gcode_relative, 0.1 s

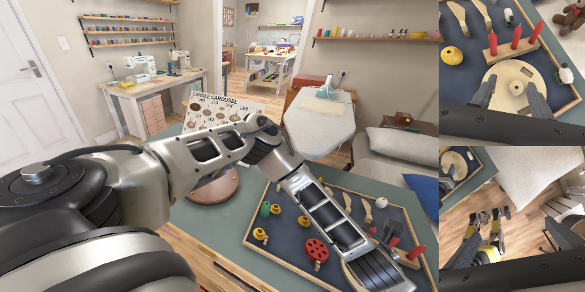R 300 -320 455, 0 0 -100, 0 -100 0, 110. L 513 -33 61, 67 -16 -72, -24 -97 0, 52. Base. Head 50 34. Camera 97 67 538, 53 63 -56, 77 -64 0

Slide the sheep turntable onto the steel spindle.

T2 G91 G1 X-0.1 Y-2.1 Z-1.8 A-0.1 B0.4 C-0.4 S52.0
